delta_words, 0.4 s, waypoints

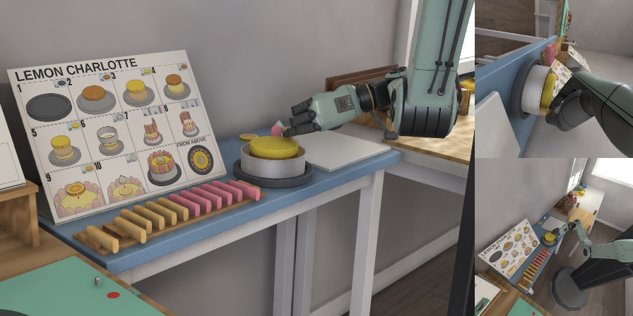R 136 394 1375, -69 48 54, -65 -9 -75, 2, tips 20 40 149, 21 68 151, 8 55 76, -14 51 68. Base. Camera 486, 1 32 95, 100 -2 0

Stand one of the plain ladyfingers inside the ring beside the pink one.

R right 0 open 8t500494500i499505500m500500500r500500500 B500500500
